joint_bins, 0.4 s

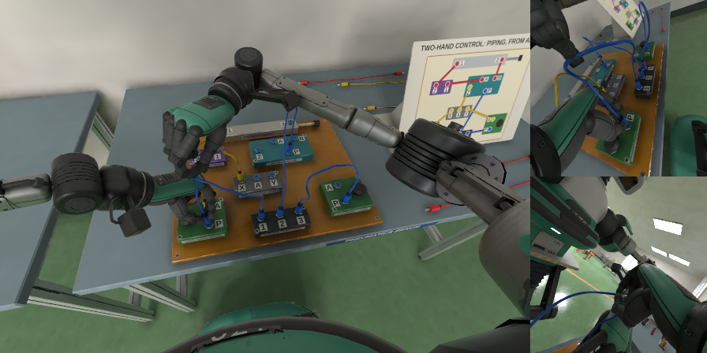R joints 65 22 -64 83 142 -90 -82, 336 57 1031, -54 46 -70, -54 45 71, 0, tips 18 39 107, 19 52 108, 6 45 62, -10 43 56, -22 41 51. L joints 97 62 -116 131 71 -30 25, 345 59 890, -16 -18 -97, -61 79 -5, 5, tips 15 -35 124, 24 -56 126, 7 -55 125, -10 -42 56, -22 -42 51. Torso joints 274. Base. Head -11 49. Camera 116 -15 1318, 57 -13 -81, -20 -98 2

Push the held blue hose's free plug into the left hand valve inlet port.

124 127 127 124 124 127 123 0 128 128 128 128 128 128 128 128 128 128 128 128 128 128 128 123 127 128 129 110 128 138 0 128 128 128 128 128 128 128 128 128 128 128 128 128 128 128 128 128 128 128 128 128
